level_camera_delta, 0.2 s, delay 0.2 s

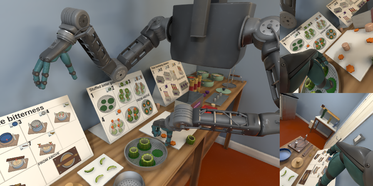R -278 203 574, 0 100 0, -63 0 -77, 96, tips 15 -12 123, 21 106 124, 4 106 125, -13 107 122. L 101 519 664, -7 99 7, 53 10 -84, 57, tips 15 -11 124, 24 -82 125, 6 -83 126, -10 -40 66. Camera 1427, 0 40 92, 100 0 0

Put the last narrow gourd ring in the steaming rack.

R500500500500500500500t500500500i500500500r500500500 L600500527508486507501t500500500i500500500m500500500r500500500
